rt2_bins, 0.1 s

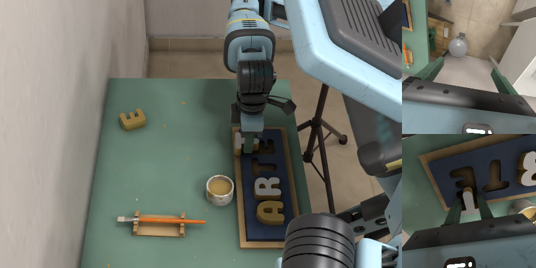R 375 -129 41, -1 -1 -100, 0 100 -1, 36. L 395 477 330, 0 0 -100, 0 100 0, 110. Base. Camera 525 749 1016, -3 -68 -73, -100 2 2

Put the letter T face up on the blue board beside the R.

0 128 128 128 128 128 128 171 128 128 128 128 128 128 0 128 128 128
